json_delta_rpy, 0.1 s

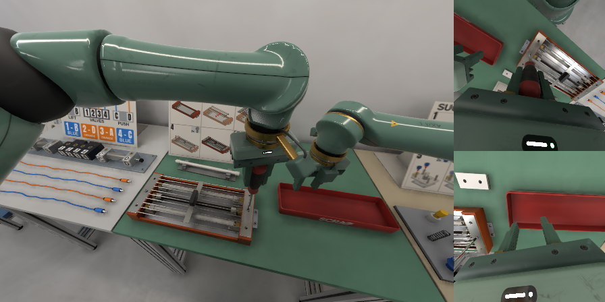R 393 -271 101, 0 0 -100, -5 -100 0, 45. L 368 -101 195, 1 0 -100, -3 100 0, 29. Base. Head -8 43. Camera 171 -11 474, 73 -10 -68, -13 -99 0

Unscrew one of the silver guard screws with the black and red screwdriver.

{"left": {"position": {"x": -0.4, "y": -0.4, "z": 0.0}, "rotation": {"roll": 0.0, "pitch": 0.1, "yaw": 12.9}, "grip": 0.00}}
